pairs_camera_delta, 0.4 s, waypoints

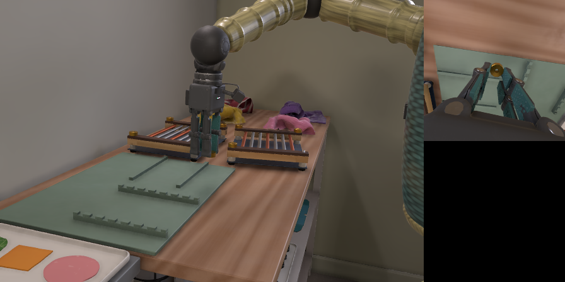R -17 13 998, -6 97 24, -45 19 -87, 25. Base. Camera 366, 5 -97 -24

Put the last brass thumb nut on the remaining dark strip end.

position x=+137 y=-16 z=+92 rotation rx=+0.9 ry=-21.8 rz=-6.1 grip=-10 | base forward=+0 left=+0 turn_left=+0.0
